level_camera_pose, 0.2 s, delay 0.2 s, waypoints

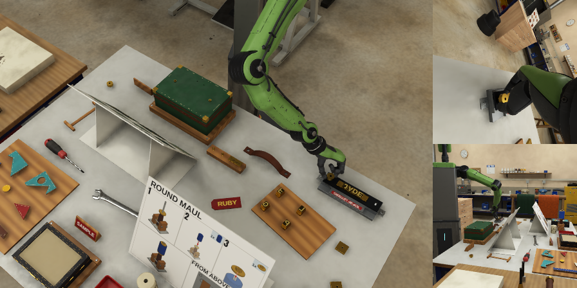R 374 1284 790, 6 92 -38, 99 0 16, 11, tips 15 29 124, 15 65 126, 7 44 74, -10 40 66. Base. Camera 2150, -1 81 58, 100 1 0
R594821447506592462599500516011t500500500i500500500m500500500r500500500 B500500500

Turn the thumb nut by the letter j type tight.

R594821447494598480592497461000t503530488i506469486m500500497r500500497
